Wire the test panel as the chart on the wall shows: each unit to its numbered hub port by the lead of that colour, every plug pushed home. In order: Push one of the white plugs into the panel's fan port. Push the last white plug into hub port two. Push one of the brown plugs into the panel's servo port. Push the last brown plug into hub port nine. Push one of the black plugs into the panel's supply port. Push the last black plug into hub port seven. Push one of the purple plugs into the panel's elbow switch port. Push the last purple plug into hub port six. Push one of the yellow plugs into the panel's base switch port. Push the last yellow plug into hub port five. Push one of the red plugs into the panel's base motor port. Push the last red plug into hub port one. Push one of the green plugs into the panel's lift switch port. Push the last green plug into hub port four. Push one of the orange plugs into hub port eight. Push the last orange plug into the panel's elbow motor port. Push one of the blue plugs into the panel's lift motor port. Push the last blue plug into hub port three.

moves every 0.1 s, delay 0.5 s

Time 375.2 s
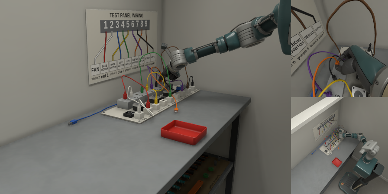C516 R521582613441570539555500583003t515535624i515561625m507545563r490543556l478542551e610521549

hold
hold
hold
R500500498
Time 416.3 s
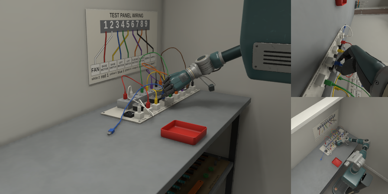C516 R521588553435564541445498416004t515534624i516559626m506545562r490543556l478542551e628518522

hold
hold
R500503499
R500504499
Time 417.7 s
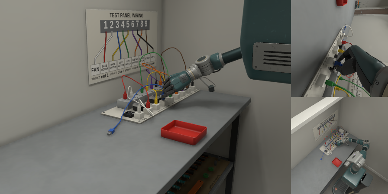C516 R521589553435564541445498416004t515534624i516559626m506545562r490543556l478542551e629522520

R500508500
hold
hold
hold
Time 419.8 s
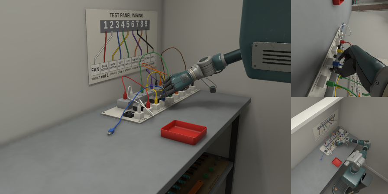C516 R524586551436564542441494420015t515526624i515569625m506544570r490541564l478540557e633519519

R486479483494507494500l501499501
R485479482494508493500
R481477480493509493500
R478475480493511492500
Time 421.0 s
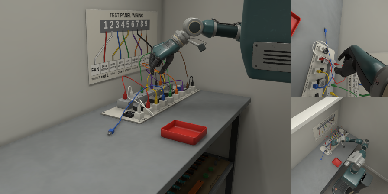C516 R507554523479592534413498451016t515525625i515568625m507543574r490540566l479539560e616525524

R469542468481519498500
R470544469481518499500
R471543471482518501500
R477539476485516502500
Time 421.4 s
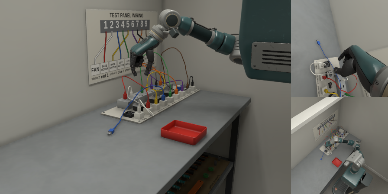C516 R491558508498600510402500480016t515525625i515568625m507543574r490540566l479539560e592538521

R483534482487513502500
R491526490491510502500
R498519496495506502500
R501510499497503502500
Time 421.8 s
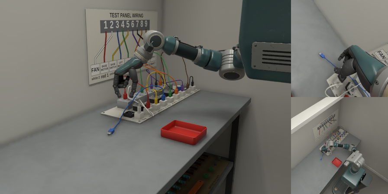C516 R478577494499598481400501508016t515525625i515568625m507543574r490540566l479539560e581551511

hold
hold
hold
R499502496497500501500
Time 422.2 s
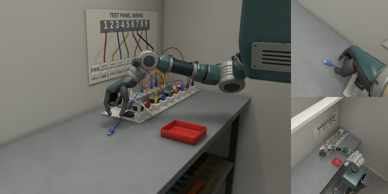C516 R473589489493594467403501523016t515525625i515568625m507543574r490540566l479539560e581559505

R498506493493501502500
R497510491488502503500
R496513489484502504500
R495515489483502505500
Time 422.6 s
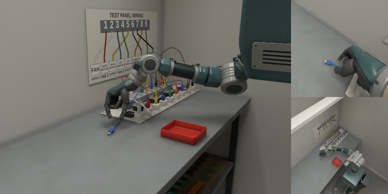C516 R473589489492594466403500524016t515525625i515568625m507543574r490540566l479539560e582559504

R496517489485502505500
R498516493491502503500
R500514496
R500507498
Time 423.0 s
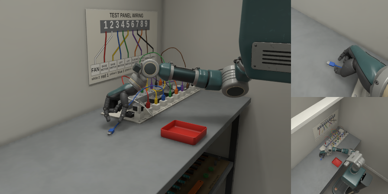C516 R471593485487586451403500526016t515525625i515568625m507543574r490540566l479539560e583562501

R501504498
hold
hold
R502500497t499506500i500496500
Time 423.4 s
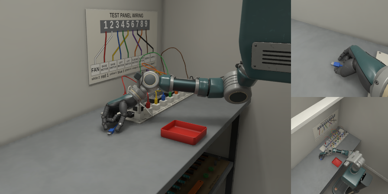C516 R469599482482577439404500528016t516525625i515568625m507543574r490540566l479539560e584566497

R503498497
Ri500495500
Rt499506500i500495500
R501498499t499505500i500495500
Rt499505500i500495500
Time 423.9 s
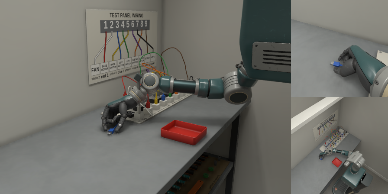C516 R469599482482577439404500528014t516526625i515568625m507543574r490540566l479539560e584566497

Rt500502499i500498499
Rt501507498i501493498m500500499r500500499l500500499
Rt502512496i502489496m500500497r500500497l500500497
Rt502514495i502488496l501500497
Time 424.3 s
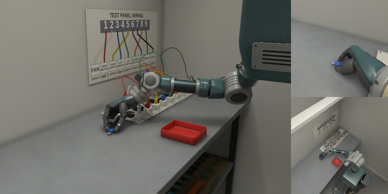C516 R470599481482577439404500528005t515533625i515562626m507543574r490540566l479539560e584566497

R500495498i502487496m500500497r500500497
R500491498m500500497r500500497l501501498
R500492499m500500497l500500498
Rm500500497r500500497l500500498
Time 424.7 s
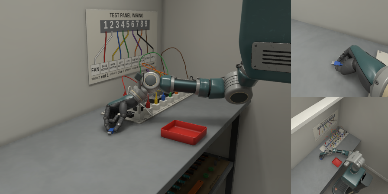C516 R470599481482577439404500528003t515534625i515561625m507543573r490540565l479539559e584566497

Rm500500497r500500497l500500498
hold
R500498499m500500497r500501497l500501498
R501491499500498500500
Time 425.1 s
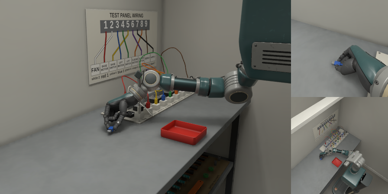C516 R470596481482577439404500528002t515535624i515561625m507544569r490540561l479540555e584565497

R502483500502496500500m500500497l500501498
R504478503505491499500
R506475506509485498500m500501498r499501499l500501499
R508472509512480499500
R509470509514477500500
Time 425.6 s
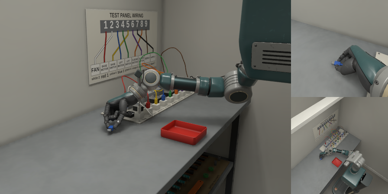C516 R470596481483577439404500527002t515535624i515561625m507544566r491540558l479540553e584565498

R511469510515476500500r500502499
R512469509515475501500
R512469510514475503500
R512470509514475505500
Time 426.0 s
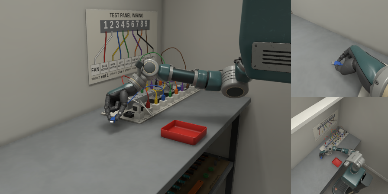C516 R472586484494583445401499510003t515535624i515561625m507544563r490541557l478541551e580558505

R512470509514475506500
R513470509513475507500
R514471510512475509500
R515472512512476510500
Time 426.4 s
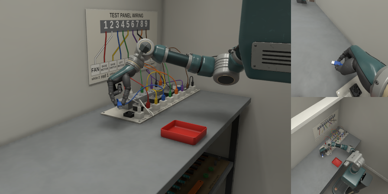C516 R478573489509594466403499474003t515535624i515561625m507545563r490543556l478541551e575548512

R518475519513478513500
R522481528513481516500
R527490540514486518500
R530499548514492520500
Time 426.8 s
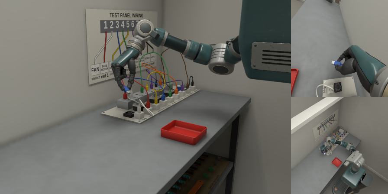C516 R483561495507599489420499440003t515535624i515561625m507545563r490543556l478541551e574540517

R531506553514497521500
R530510554514500521500
R527513554514500521500
R523516555513501520500
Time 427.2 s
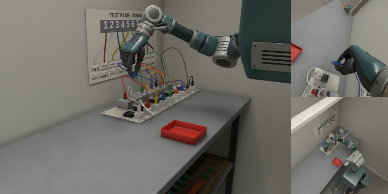C516 R491551506485599509443499418003t515535624i515561625m507545563r490543556l478541551e586536522

R512523554512501518500
R499530551510501515500
R482536542507501509500
R470538531
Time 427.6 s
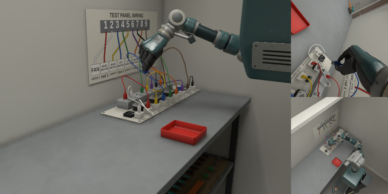C516 R503554531455585528446499416003t515535624i515561625m507545563r490543556l478541551e613534521

R468535520
R473529513501499500500
R483521506
R491515501
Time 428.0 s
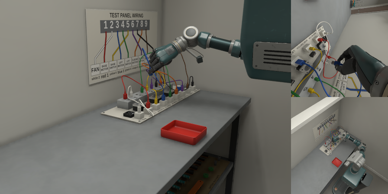C516 R506564555437566540445498416003t515535624i515561625m507545563r490543556l478541551e614542516

R496507500
hold
hold
hold
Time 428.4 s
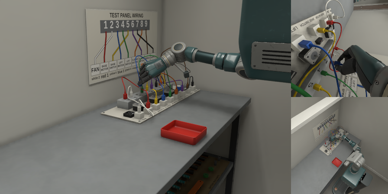C516 R493579565435564541446499416003t515535624i515561625m507545563r490543556l478541551e597548515

R500499498
hold
R500502499499501502500
R500505499497501503500
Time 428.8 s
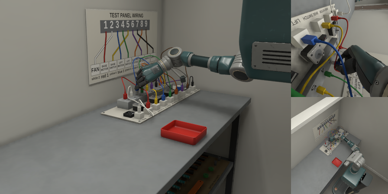C516 R492582565435564541446499416003t515535624i515561625m507545563r490543556l478541551e596549515

R501507499
R501507499499500501500
R500505498
hold
hold
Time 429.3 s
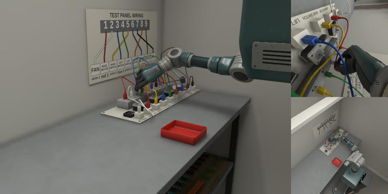C516 R491583565434564540445496416003t515535624i515561625m507545563r490543556l478541551e595550514

hold
R501502499
R501503499
hold
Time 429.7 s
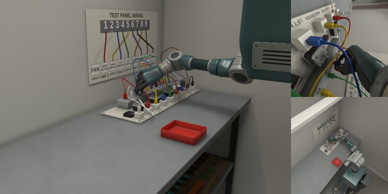C516 R491585565434563540445495417003t515535624i515561625m507545563r490543556l478541551e594551513

R500504499
hold
hold
Rt502515495i503485494
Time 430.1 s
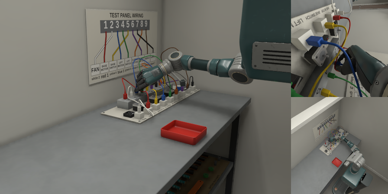C516 R491585565433563540445495416003t515535624i515561625m507545563r490543556l478541551e594551513

R501505499499501500500t503519493i504480492
R501507499498502501500t503520493
R501508499498503501500
R501508500498503501500
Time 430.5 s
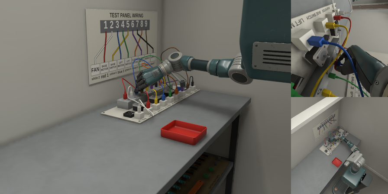C516 R491586565433563539445495416003t514535624i515561625m507545563r490543556l478541551e594551513

R501508500i502479492
hold
R500508499
R500509499
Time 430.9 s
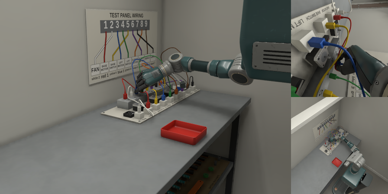C516 R491586565433563540443492418001t513537623i517561625m507545563r490543556l478541551e594552512

hold
hold
hold
R500508500498500498500
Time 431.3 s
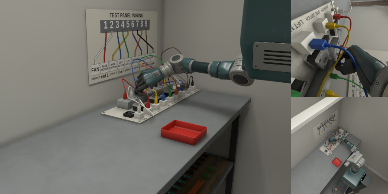C516 R492587565433562540442490419001t512537623i516562625m507545563r490543556l478541551e594552512

R500508501497500498500
R500508502498500497500
R499509501500500495500
R499509500503500495500
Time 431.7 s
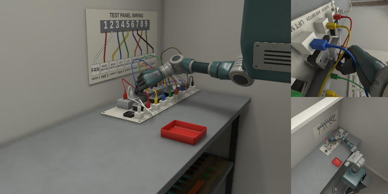C516 R492587565433562540442490419001t511537623i516562625m507545563r490543556l478541551e594552512

R500510499506500499500
R501511499505500503500
R502510500500500505500
R501509501496500503500
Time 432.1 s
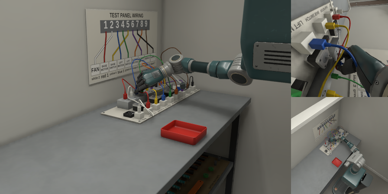C516 R492587566434565538442489419001t511538623i516562626m507545563r490543556l478541551e593551512

R500507502493500499500
R499506502495501496500
R499508500501501496500
R499508499504500497500
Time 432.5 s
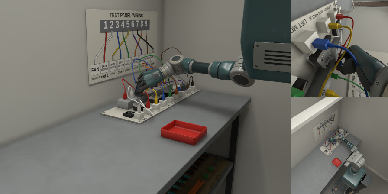C516 R492588566432560541443491419001t511538623i516562626m507545563r490543556l478541551e594553511

hold
hold
hold
hold
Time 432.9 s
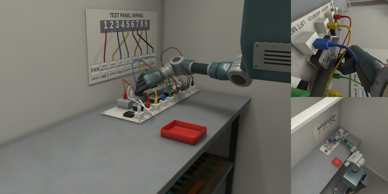C516 R492588566433563538442487419001t511538623i516562626m507545563r490543556l478541551e593553511

R499503500i503479492
R499499500t505511496i502484494m500500502r500499502l500499501
R499498500t504499499i501496498m499499507r500498506l500499503
R499497500t503491501i500504500r500498509l501498507
Rt503490501i500505500m499499509
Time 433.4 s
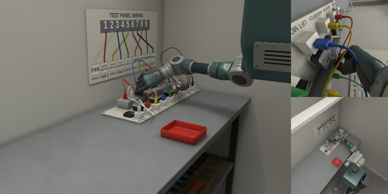C516 R492588566433563539442489419001t511538623i516562626m507545563r490543556l478541551e593553511

R500497499t502490501i499505500
Rt500495500i499503500r500500502l500500502
Rt499498500i499500500l500500502
Ri500499500
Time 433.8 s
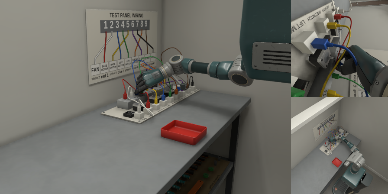C516 R492588566434564539442490419004t514534623i516563625m506544568r490541561l478540554e594552512

R501498498t499495500i500503500
R507493494501500499500t500491500i500507500
R514486489502500499500t500490500
R521478484503500499500t500495500m500500501
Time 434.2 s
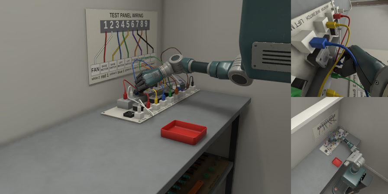C516 R492587566434564539442490419014t515526624i515568625m506543573r490541566l479539559e594552512

R526472480502500498500
R529469476501501498500t500502500
R529467473501501498500
R527466470500502496500e543472504
R525466468499504495500
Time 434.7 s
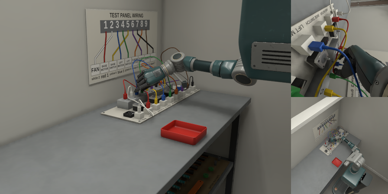C516 R496583563435564541442492419026t515518624i515574625m506543574r490541566l479539560e604551512

R523466466498505494500
R520467464497506493500
R518467462495507492500
R517468461494507492500e516472501
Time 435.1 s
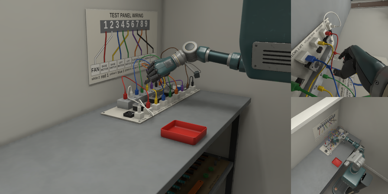C516 R508569553438565544440496420025t515519624i515575625m506543574r490541566l479539560e623542513

R516468462493508493500
R515469463493508494500
R514473468494507495500
R512477473494506495500
